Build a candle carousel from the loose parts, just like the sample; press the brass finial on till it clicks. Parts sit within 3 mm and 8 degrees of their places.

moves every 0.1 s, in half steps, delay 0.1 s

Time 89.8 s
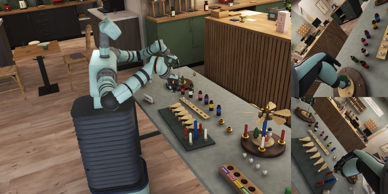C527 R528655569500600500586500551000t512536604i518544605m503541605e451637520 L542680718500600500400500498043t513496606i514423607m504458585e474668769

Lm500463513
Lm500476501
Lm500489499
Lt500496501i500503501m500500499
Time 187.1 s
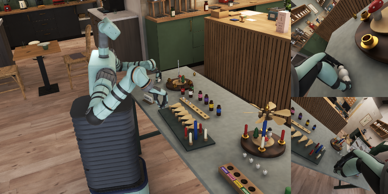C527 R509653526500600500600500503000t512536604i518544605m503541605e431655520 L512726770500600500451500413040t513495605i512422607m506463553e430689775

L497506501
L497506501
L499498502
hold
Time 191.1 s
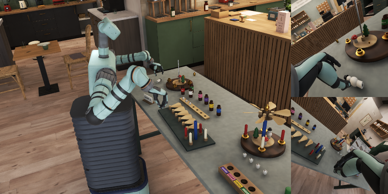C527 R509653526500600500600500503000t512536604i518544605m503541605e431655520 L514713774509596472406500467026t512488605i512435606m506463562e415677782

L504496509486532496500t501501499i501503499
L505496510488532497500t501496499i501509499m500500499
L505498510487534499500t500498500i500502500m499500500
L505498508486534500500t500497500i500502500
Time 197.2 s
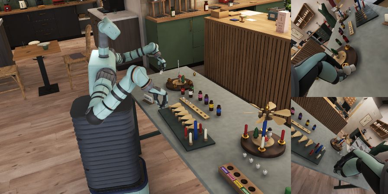C527 R509653526500600500600500503000t512536604i518544605m503541605e430655520 L522701763498600497419500559003t513471604i514448605m506462552e436675782

L523482467527504476500
L526486467527506476500
L527490465525506478500
L525494464525504478500
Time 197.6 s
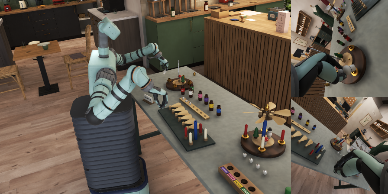C527 R509653526500600500600500503000t512536604i518544605m503541605e430655520 L529698756515597518422501562003t513471604i514448605m506462552e439678780

L524498465527504476500
L526500467527506476500
L526504467527506476500
L526510467525506475500e513544468
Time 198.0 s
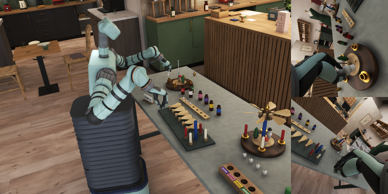C527 R509653526500600500600500503000t512536604i518544605m503541605e430655520 L536698749532587536424501565003t513471604i514448605m506462552e442684776

L523516467525504475500
L521522471525504475500
L519526474525506475500
L512528481524504477500t503490497
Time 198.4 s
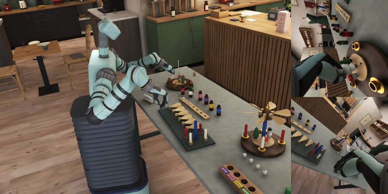C527 R509653526500600500600500503000t512536604i518544605m503541605e430655520 L542703743548572550427501569003t513471604i514448605m506462552e443694769

L506526490519502481500
L500520496514504485500
L498514499509504489500
L497506501
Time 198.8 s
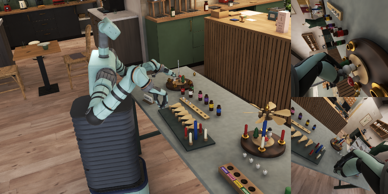C527 R509653526500600500600500503000t512536604i518544605m503541605e430655520 L543707741557559556429502570003t515471604i514448605m506462552e439699765

hold
hold
Lt500490497
hold
hold
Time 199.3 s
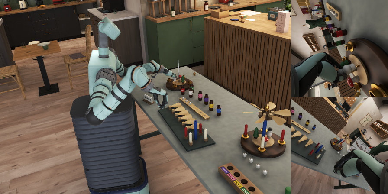C527 R509653526500600500600500503000t512536604i518544605m503541605e430655520 L543708741558559556429502571003t514471604i514448605m506462552e439699765

hold
hold
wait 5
L499500502503500499500
L500504504506500499500
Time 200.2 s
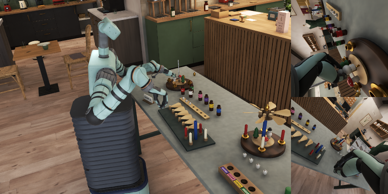C527 R509653526500600500600500503000t512536604i518544605m503541605e430655520 L543708741558559557429501571003t514471604i514448605m506462552e439699765

L498506503506500499500
L497508501
L497508501
L499508502
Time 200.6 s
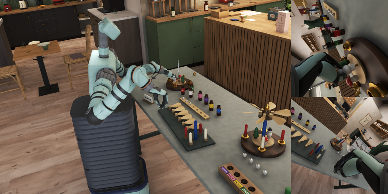C527 R509653526500600500600500503000t512536604i518544605m503541605e430655520 L543710742558557558429500571003t514471604i514448605m506462552e438700764

L499510502
L497510501
hold
L499500502
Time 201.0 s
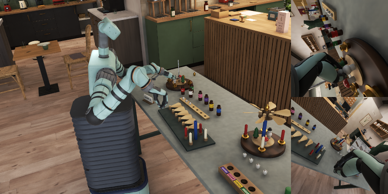C527 R509653526500600500600500503000t512536604i518544605m503541605e430655520 L543712742558557558429500571003t514471604i514448605m506462552e438700764

hold
hold
Lt501493498i501507498
Lt500498499i500502499
Lt500501500i500499500
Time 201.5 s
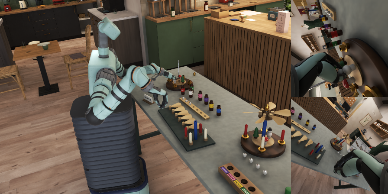C527 R509653526500600500600500503000t512536604i518544605m503541605e431655520 L543712742558557558429500571004t513471604i514448605m506462552e438700764

Lt500501500i500499500
Lt500502500i500498500
Lt500502500i500498500
Lt500508500i500493500m500501502
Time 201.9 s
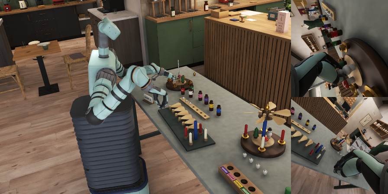C527 R509653526500600500600500503000t512536604i518544605m503541605e431655520 L543713742558557558429500571006t513473604i514446605m506462552e438700764

Lt500511500i500491500m500501506
Lt500509500i499493500m500502506
Lm500501506
Lm500500505
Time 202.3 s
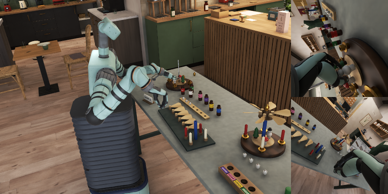C527 R509653526500600500600500503000t512536604i518544605m503541605e431655520 L543713742558557558429500571019t513483604i513438605m506464558e438700764

hold
hold
L496496500
L493492496
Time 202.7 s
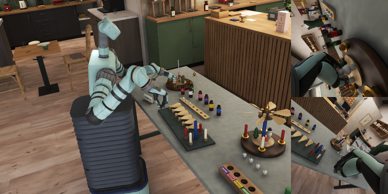C527 R509653526500600500600500503000t512536604i518544605m503541605e430655520 L543713742558557558429500571021t513484604i513437605m506464562e438700764

L486486489
L478478482
L471470475
L469468474497498501500
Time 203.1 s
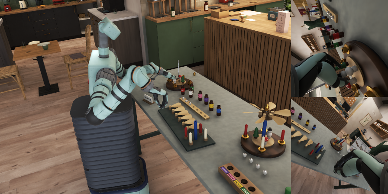C527 R509653526500600500600500503000t512536604i518544605m503541605e430655520 L540709739558557558429500571021t513484604i513437605m506464562e437701763

L482474484490498508500
L495482497485500517500
L501484503479500522500
L502482504475500525500
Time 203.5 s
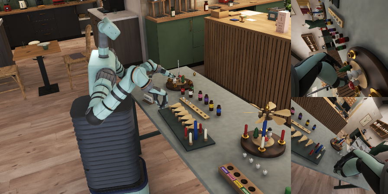C527 R509653526500600500600500503000t512536604i518544605m503541605e431655520 L537705735552566554429500570021t513484604i513437605m506464562e441699764

L501480506475500525500
L500480504476500523500
L500480504476500523500
L501482503475500525500e531476510
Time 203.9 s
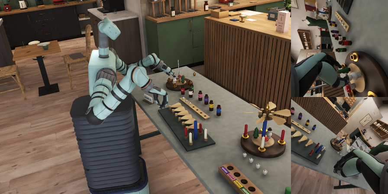C527 R509653526500600500600500503000t512536604i518544605m503541605e430655520 L537701735537585537429500570021t513484604i513437605m506464562e447693768

L502482504475500525500e530474509
L502482504477500526500e527472510
L501482506475500525500
L500484504475500525500
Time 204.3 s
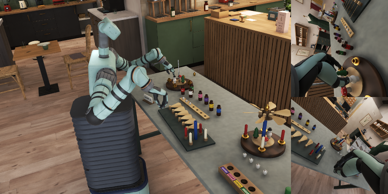C527 R510653526500600500600500503000t512536604i518544605m503541605e430655520 L537699736522595523429499570021t513484604i513437605m506464562e453687770

L500484504476500523500
L501484506476500523500
L501486503481500519500
L501488503487500513500
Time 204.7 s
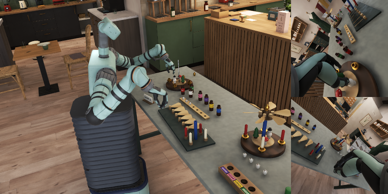C527 R509653526500600500600500503000t512536604i518544605m503541605e430655520 L537696736504600505429500570021t513484604i513437605m506464562e458681772

L499492502493500507500
L497496501
hold
hold
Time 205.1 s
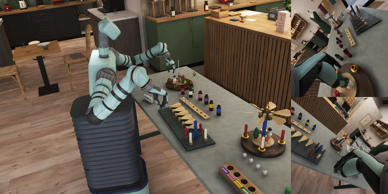C527 R509653526500600500600500503000t512536604i518544605m503541605e430655520 L537695736500600500429500570021t513484604i513437605m506464562e458680772

B500499499
B501493496
B501482490
B502470482
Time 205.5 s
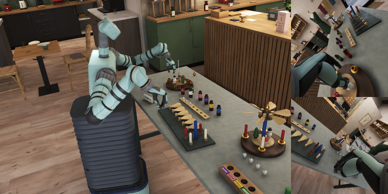C527 R508652523500600499600500501000t512536604i518544605m503541605e429655516 L539696732500600499430500571021t513484604i513437605m506464562e461680768

B502459475
B502450470
B502443467
B503439464
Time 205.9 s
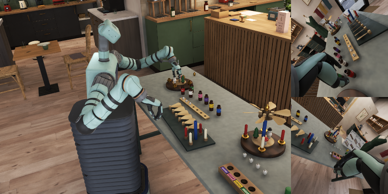C527 R498653488500600500600500491000t512536604i518544605m503541605e420655494 L549695693500600500437500578021t513484604i513437605m506464562e474680742

B503437462
B503437462
B502440464
B502445467
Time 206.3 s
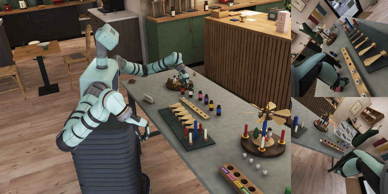C527 R484653456500600500598500481000t512536604i518544605m503541605e405655467 L556695655500600501446499584021t513484604i513437605m506464562e487680708

B502453472
B502462477
B502472483
B501484490
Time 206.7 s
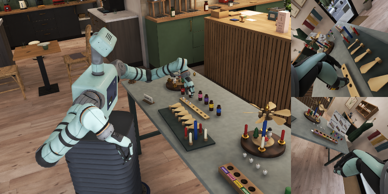C527 R471653433500600500596500473000t512536604i518544605m503541605e394655451 L558695626500600501452499588021t513484604i513437605m506464562e493680685

hold
hold
B500500500
Lt500502501i500497501m499500503
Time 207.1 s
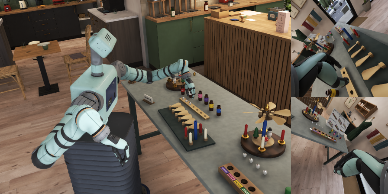C527 R470652434500600500596500473000t512536604i518544605m503541605e393655450 L558695626500600500452500588021t513484604i513437605m506464562e494680683

Lt500509502i501489502m499498516
Lt500518501i503480501m498483534
Lt500523499i504479499m498463540
Lt500519497i504484497m499453528
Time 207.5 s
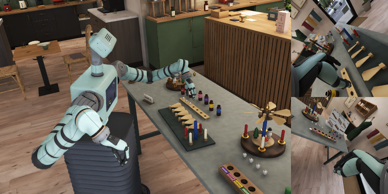C527 R470653432500600500596500473000t512536604i518544605m503541605e393655450 L558695625500600501452499588052t513500606i515419606m504451594e494680683

Li503492498m500463512
Lm500477501
hold
Lt500497501i500501501m500498499
